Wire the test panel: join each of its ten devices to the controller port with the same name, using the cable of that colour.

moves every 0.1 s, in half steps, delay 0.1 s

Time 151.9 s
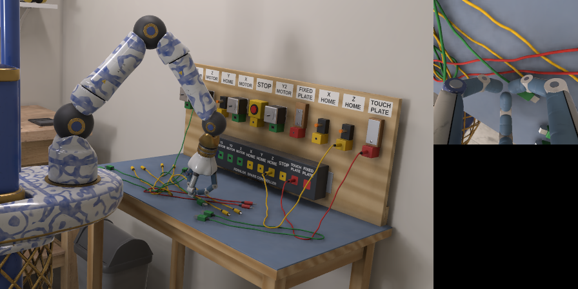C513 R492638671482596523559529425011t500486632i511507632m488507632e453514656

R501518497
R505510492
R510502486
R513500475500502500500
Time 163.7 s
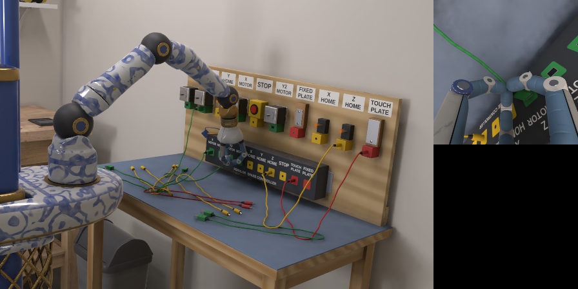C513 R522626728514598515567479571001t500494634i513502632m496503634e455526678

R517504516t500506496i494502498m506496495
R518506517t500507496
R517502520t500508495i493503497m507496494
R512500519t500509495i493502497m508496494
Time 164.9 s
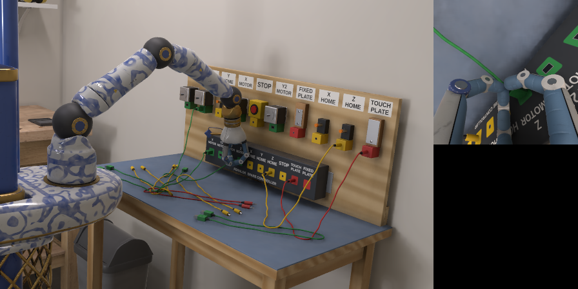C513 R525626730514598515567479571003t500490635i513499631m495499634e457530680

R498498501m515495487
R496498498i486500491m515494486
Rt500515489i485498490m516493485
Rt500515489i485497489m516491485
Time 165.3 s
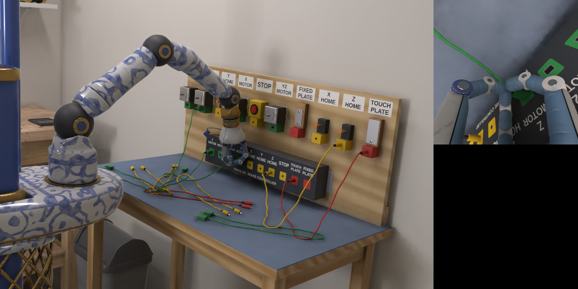C513 R524626730514598516567479571000t500493634i513502632m495502634e456528679

Ri484496489m517490484
Rt500515488i483496488m518490483
R500496500t500516487i483495487m518489482
R494496494i482495486m519489481
R489498490t500516487
R489498490t500516486i481493485m520487480
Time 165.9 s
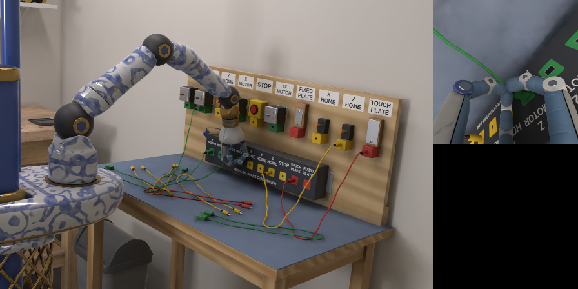C513 R523626729514598516567479571000t500495634i512503632m496504634e456527678

Rt500515487
Rt500512490i484493489m516487485
Rt500510492i488495491m513489488
R495498496t500507495i491497495m510491492
R502500503t500504497i494499497m507493495
R511500510
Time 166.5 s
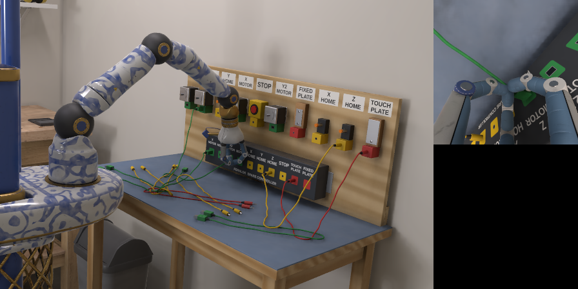C513 R523626729514598516567479571000t500497634i512505633m496506634e455526678

R516500514t500505496
R517500516
R516500514t500508495i493501496m508495493
R512500512i492501496m509495493
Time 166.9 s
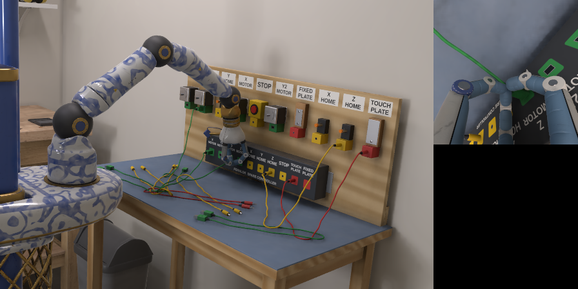C513 R524626730514598515567480571001t500493634i513502633m495502635e456529679

R503500505t500510494i491501495m510495492
R496500498t500511494i490501495m510495491
R495500496i489500494m511494491
Rt500511493i489499493m512493490
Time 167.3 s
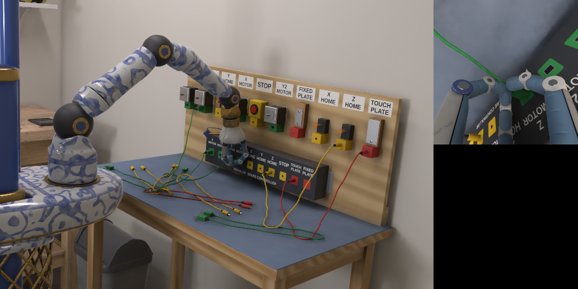C513 R524626730514598516567479571001t500494634i513502633m495503635e456528678

Ri488497493m512492489
Rt500511492i488497492m513491488
Ri488496492
Rt500506494i491498494m508494491
Rt500496497i497502498m498500496
Rt500489499i501504500m491504498
Rt500488499i502505500m491504499
Rt500489501i502505501m492504501
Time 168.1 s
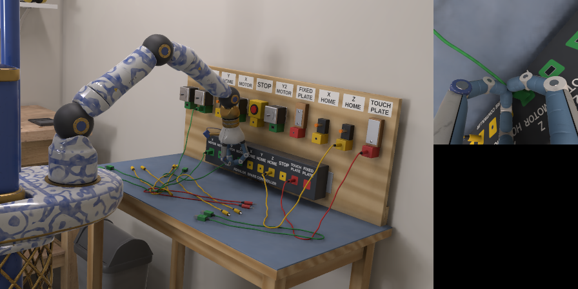C513 R524626730514598516567479571004t500492632i514503632m493504632e456527678

Rt500493500i501505500
Rt500495500
Ri500504501
Rt500499501i500504501
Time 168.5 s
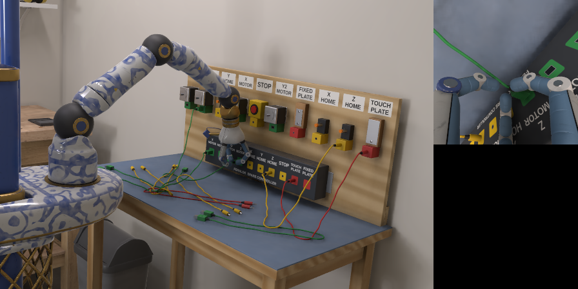C513 R523626729514598515567479571019t500481632i515507632m486508633e456527678

Rt500501501
Rt500502501
Rt500503501
Rt500503500i499503501
hold
Rt500502499
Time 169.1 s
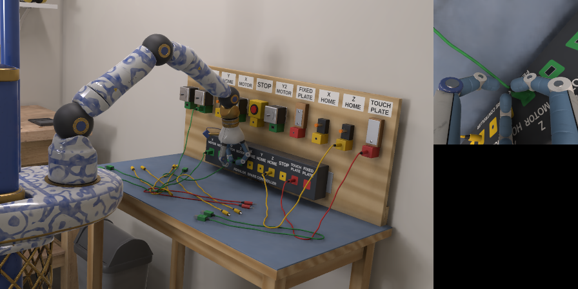C513 R523626729514598515567479571018t500482633i515508632m485508633e456527678

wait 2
R494486494
R485472488t500502500
R474458476t500501500
R463450467498498501500t500499500i501499500
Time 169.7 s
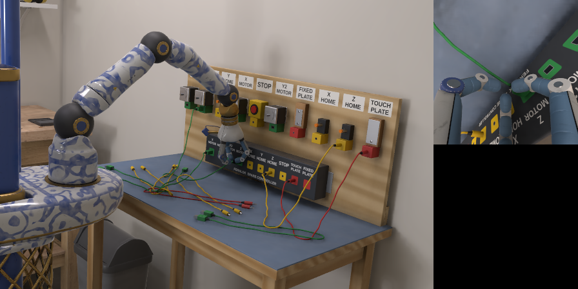C513 R522623728514598516567479571017t500484633i514511633m485508633e454525677

R442452459498488501500t500499500i501498500
R421462459498476504500
R405478479496464505500
R393492502493456504500
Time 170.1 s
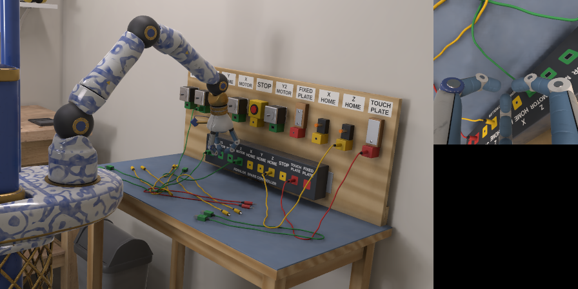C513 R510614720513598516560479577018t500484633i515509633m485508633e445513669

R389502519493448504500
R387504527493442504500
R391504529493438504500
R391504529492436502500
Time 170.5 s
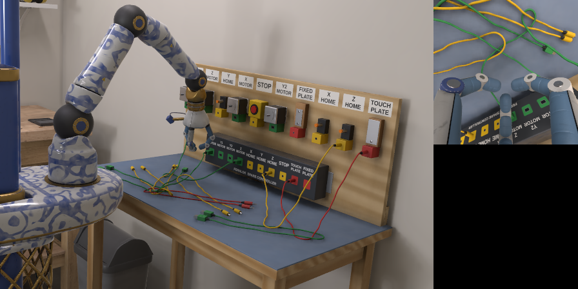C513 R486613723505599515528484595018t500484633i515509633m485508633e436507665

R390504531491434501500
R391506529491434501500
R392506531493434500500
R392504531493434500500
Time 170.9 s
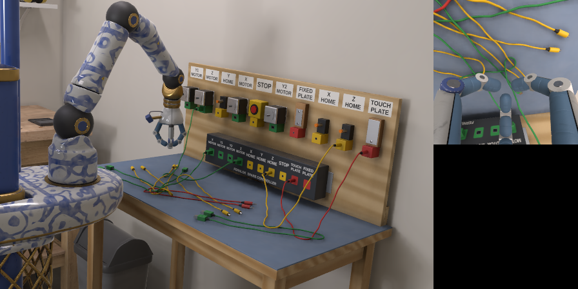C513 R462614730499600510480490598018t500484633i515509633m485508633e430505666

R391506529493436500500
R391510529494440499500
R396518529495444496500
R399526527495448496500
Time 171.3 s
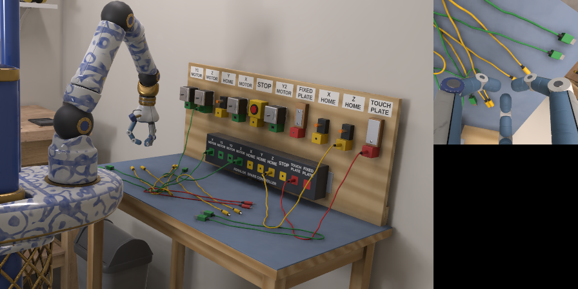C513 R439616736497600503438496578018t500484633i515509633m485508633e426505671

R417532521496456498500
R433536518499462498500
R455532511500478500500
R469524507500490500500
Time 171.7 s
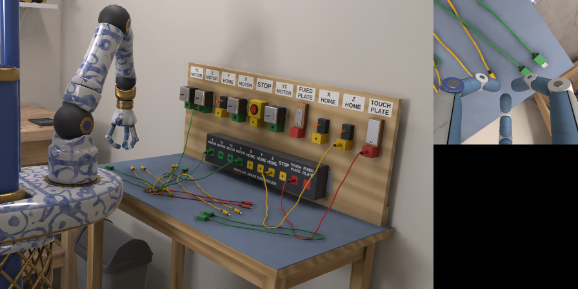C513 R421623741500600500415500552018t500484633i515509633m485508633e423508679

R486512504
hold
hold
hold
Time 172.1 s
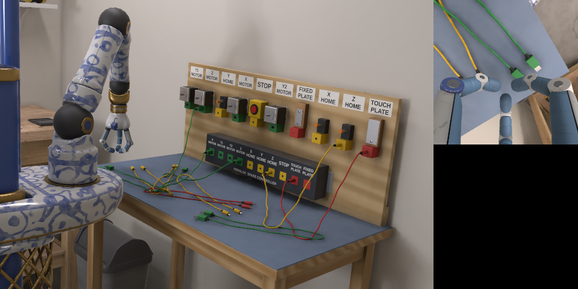C513 R417626742500600500412500548018t500484633i515509633m485508633e422510682

R499510498500502500500
R498522497500504500500
R500532496500506500500
R499540494500506500500
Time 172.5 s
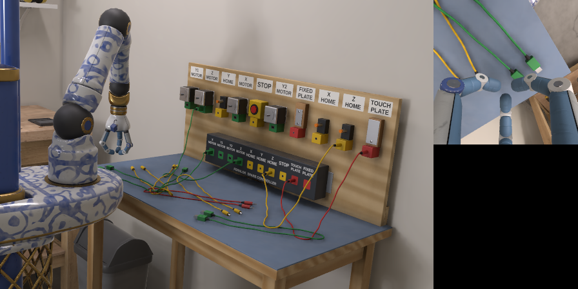C513 R417628742500600500413500549018t500484633i515509633m485508633e422511683

R499546494500504500500
R500548496500504500500
R500544496
R500536496
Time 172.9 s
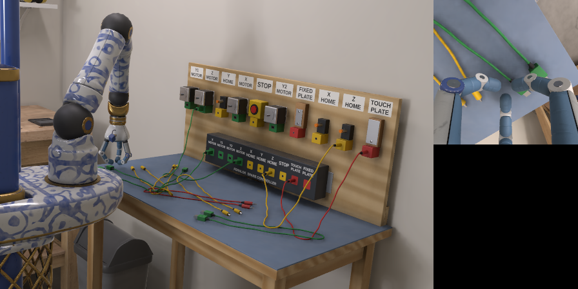C513 R417638741500600499415500553018t500484633i515509633m485508633e423515688

R501526497
R500520500
R498510501i499500499
R498506501
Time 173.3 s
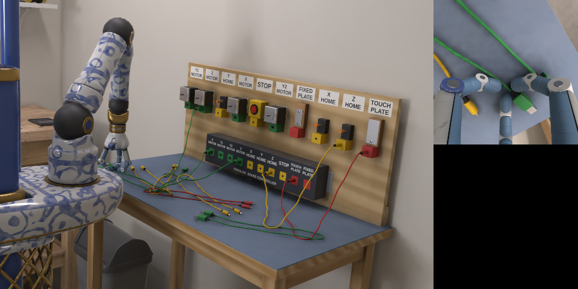C513 R417644740500600499415500553017t500484631i515508633m485508633e423517691

hold
Rt500499502m500501501
Rt500501502i498499501m502499501
Rt500504501i496498501m504498501
hold
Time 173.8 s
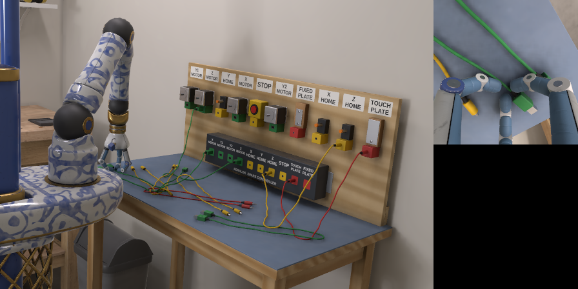C513 R417644741500600500415500553016t500484632i514508632m486508632e423518692

Rt500504500i496498500m504498500
Rt500504500i496498500m504498500
Rt500504500i496498500m504498500
Rt500504500i496497500m504498500
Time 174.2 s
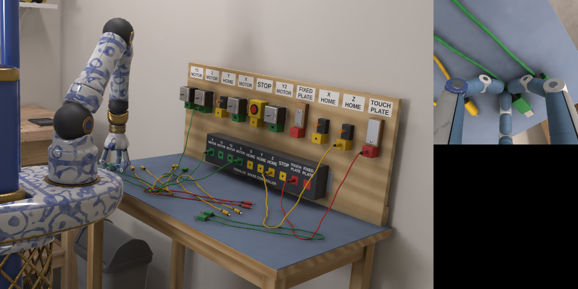C513 R416644740500600500415500553006t500488632i510506632m491505632e423518692

Rt500499500i496497500m504498500
Ri500499500m505498500
Rm505498500
Rm505498500
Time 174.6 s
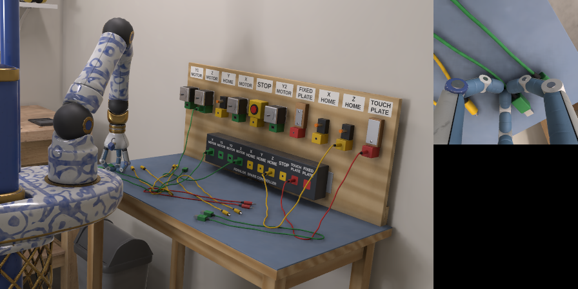C513 R416644741500600500415500553005t500488633i509505633m493503633e423517691

Rm505498500
Rt500502499i496499498m503499498
Rt500505497i493497495m506497495
Rt500507496i489496493m509495493
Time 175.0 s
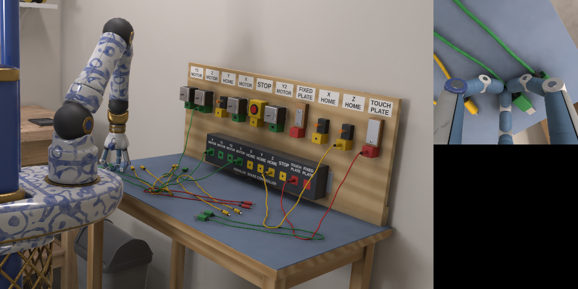C513 R416644741500600500415500553004t500488633i510505633m494503633e423517692

Rt500507496i489495493m510495493
hold
hold
R501496497
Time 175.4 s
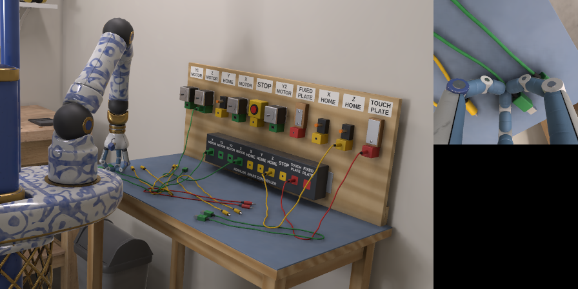C513 R416644741500600500415500553002t500490631i510504632m494502632e423518692

R501488497
R500482500t500504497i491497494m508496494
R500478500t500502499i493498497m506498497
R500472500i494499497m505498497
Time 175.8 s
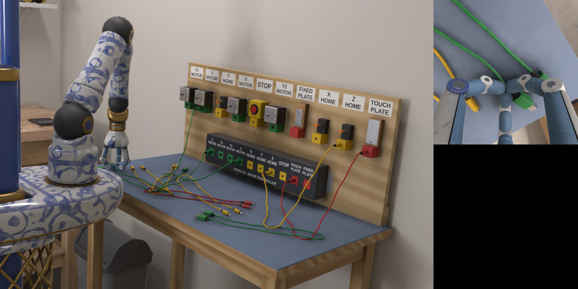C513 R416642740500600500415500553002t500490632i510504632m494502632e423516690

R500466500
R500462500
R500460500
R500464500
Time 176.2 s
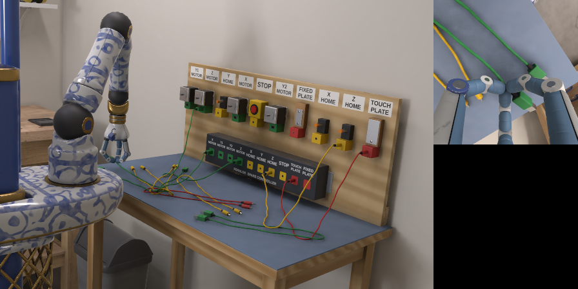C513 R416634740500600500415500553002t500490632i510504633m494502633e423513686

R500472500
R500484500
hold
hold
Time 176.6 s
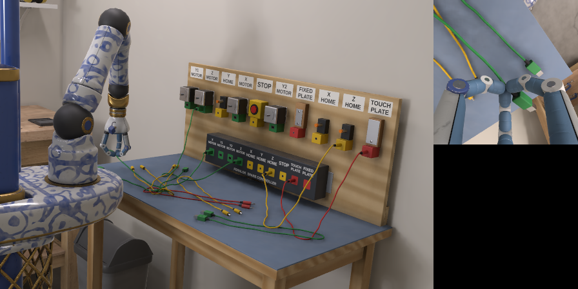C513 R416629740500600500415500553002t500490632i510504633m494502633e422510683

hold
R511494498502516499500
R523488495503534498500
R533482489503546498500
R543478485503554498500
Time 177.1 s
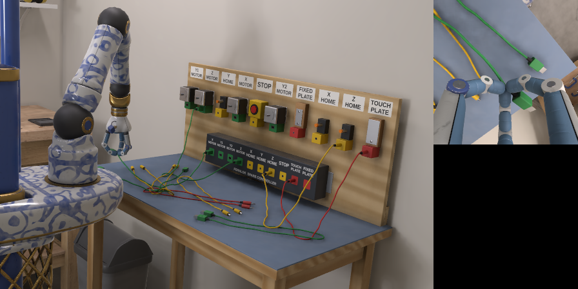C513 R419628740500600501422500563002t500490632i510504633m494502633e421509681

R552472485503560498500i493498496m506498496
R561468484503564498500t500503498m507497496
R570462480502568496500t500504498i492497495m508497495
R578460478501570494500t500504497i491497494m509496494
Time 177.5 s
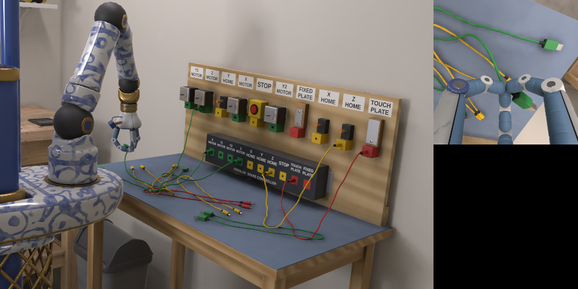C513 R429622737502600503456498590002t500490632i510504633m494502633e420506675

R581460478501572494500t500505496i490496493m510496493
R586462482501572494500t500506496i489496492m510495492
R589470488501568494500
R592480493499564494500
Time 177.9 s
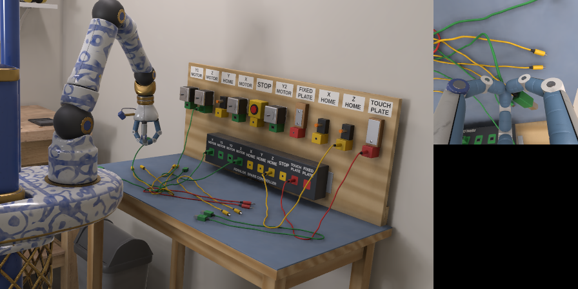C513 R447614732507600502508497600001t500490632i510503633m494502633e420503670

R595490498499562494500t500505496i490496493m509496493
R595498505499556494500t500504497i491497494m508496494
R594508512500546496500i491497495m508497495
R591518519500534496500i491497494m509496494
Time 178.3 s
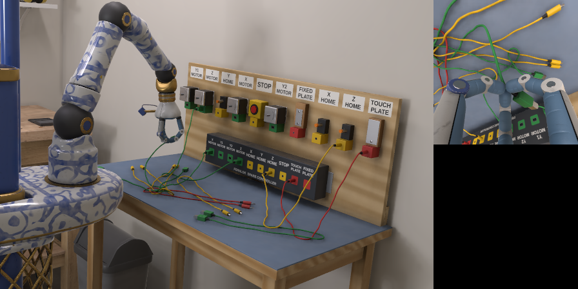C513 R467611731510599497552497585001t500490632i510503633m494502633e425507674

R590528524501520497500t500505496i490496493m509496493
R586536529t500506496i489496492m510495492
R576542531
R560544533i489496493
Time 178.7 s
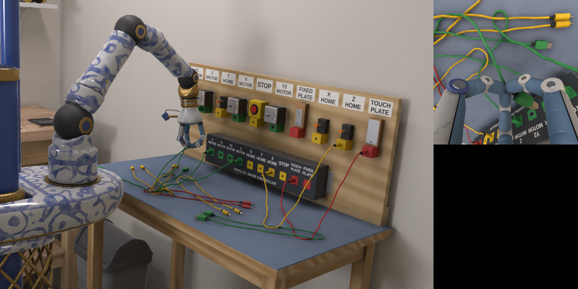C513 R487616736510599495566497575001t500491632i510503633m494502633e436516683

R544540529501498497500
R532536525
R522528520
R514520515
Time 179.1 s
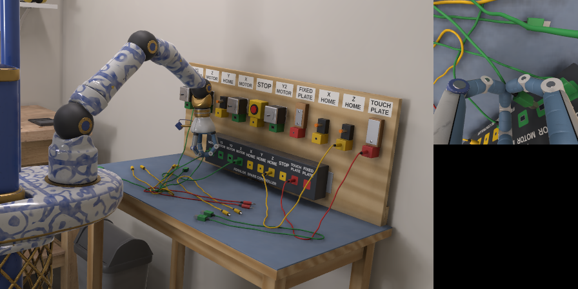C513 R497625742511599495565497576001t500491632i509503633m494502633e443527690

R507512507
hold
hold
hold
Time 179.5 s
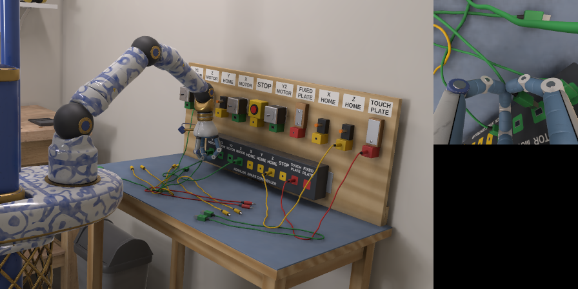C513 R499628744511599495565496576001t500491632i509503633m494502633e445530692

hold
hold
R506498494496496493500
R513498490489490486500
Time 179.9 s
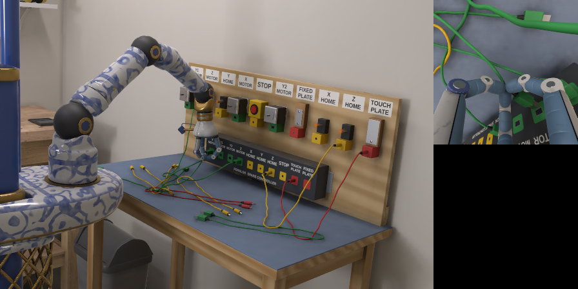C513 R500628744512599495565496576001t500491632i509503633m494502633e445530692

R509500492485488483500
R507500496487490482500
R505500497488490484500
R504500495488490484500
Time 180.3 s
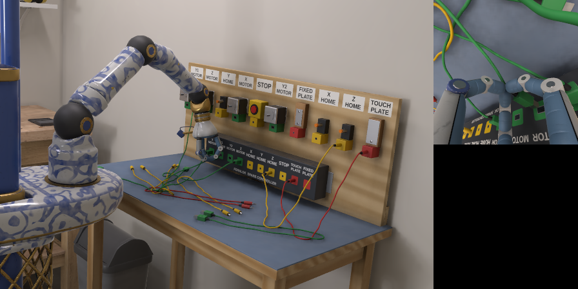C513 R502628742525596487558496581001t500491632i509503633m494502633e441530695

R501500497493492488500
hold
Rt500505497i490496494m509496494
Rt500503498i493498496m506497496
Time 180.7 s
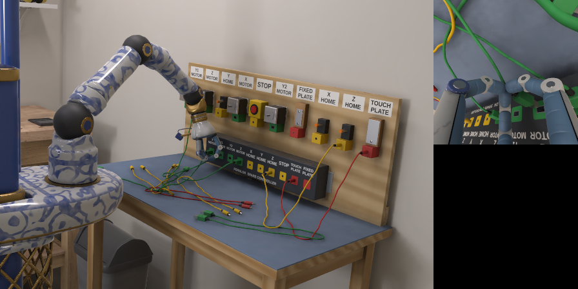C513 R502628742532594484554496584001t500491632i509503633m494502633e438530697

Rt500502499i494499497m506498497
hold
Ri493498496m506498496
Rt500503498
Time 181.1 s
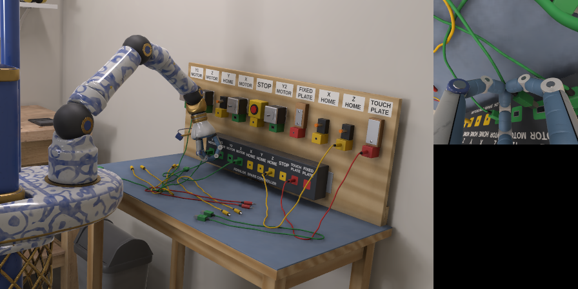C513 R502628742531594484554496584001t500490632i510503633m494502633e438530697

R504500502m507498496
R506500506
R507498507m507497495
R506498506i492498495
R505500504t500504497
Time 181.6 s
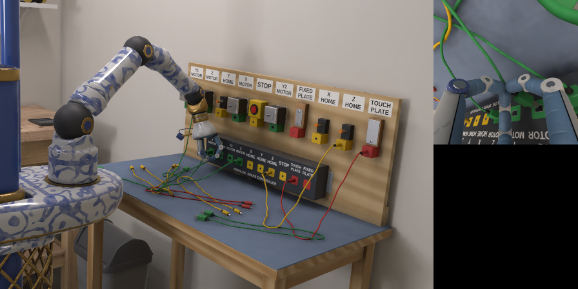C513 R503628743531594484554496584001t500490632i510503633m494502633e438531697

R505500504m508497495
R507500503
R507502503
R505502504i491497494m508497494
